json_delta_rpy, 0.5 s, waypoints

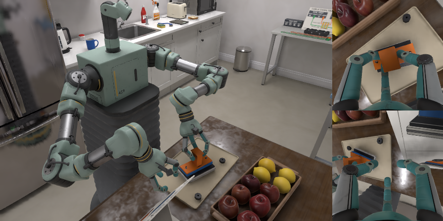R 528 -223 137, 22 40 -89, -51 -72 -46, 50, tips 0 -33 147, 28 16 147, -29 16 147. L 521 -15 96, 51 -14 -85, -14 -99 8, 30, tips 0 31 146, 19 -10 144, -9 -14 143. Base. Camera 910 -665 798, -55 63 -55, 76 65 -1

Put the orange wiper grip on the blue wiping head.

{"right": {"position": {"x": 45.0, "y": 70.2, "z": -45.4}, "rotation": {"roll": -14.8, "pitch": 10.4, "yaw": -20.0}, "thumb": {"thumb_x": 0.0, "thumb_y": 0.2, "thumb_z": -0.2}, "index": {"index_x": -0.1, "index_y": 0.0, "index_z": 0.0}, "middle": {"middle_x": 0.5, "middle_y": 0.3, "middle_z": -0.8}}, "left": {"position": {"x": -14.1, "y": 5.4, "z": 24.8}, "rotation": {"roll": -0.2, "pitch": 0.4, "yaw": 0.0}, "grip": 0.48, "thumb": {"thumb_x": 0.0, "thumb_y": 8.9, "thumb_z": 1.1}, "index": {"index_x": 15.1, "index_y": -9.1, "index_z": 2.2}, "middle": {"middle_x": -28.5, "middle_y": -7.1, "middle_z": 2.9}}, "base": {"forward": 0.0, "left": -0.1, "turn_left": 0.0}}
